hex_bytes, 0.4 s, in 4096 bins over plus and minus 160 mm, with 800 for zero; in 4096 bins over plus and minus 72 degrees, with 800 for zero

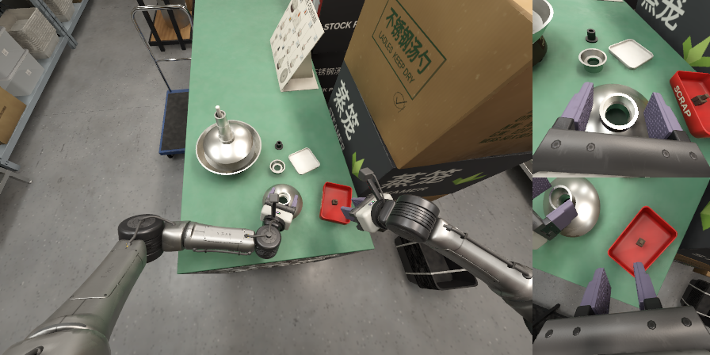R 245 554 167, -28 88 38, 81 0 59, 33. L 58 644 234, 32 32 89, 94 0 -34, 69. Base. Camera 716, 0 90 43, 100 0 0

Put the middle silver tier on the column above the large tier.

800800800800800800A4C7D37FE82F8077F57F9445800800800
